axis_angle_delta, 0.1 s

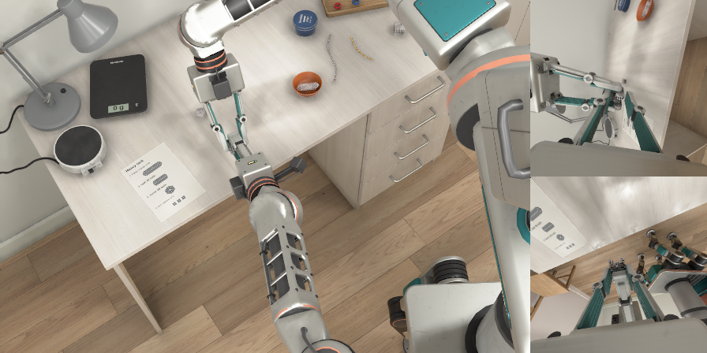R 599 -405 163, -14 40 -90, -94 -34 0, 31. L 591 -390 152, 31 -85 -43, -14 40 -90, 30. Camera 469 386 1372, 5 -50 -87, -100 2 -6

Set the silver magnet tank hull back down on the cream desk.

right position: 0.0 0.0 0.1; rotation: 0.40 -0.87 -0.30 0.2; gripper: 0.0
left position: -0.3 0.8 0.4; rotation: 0.52 0.35 -0.78 0.1
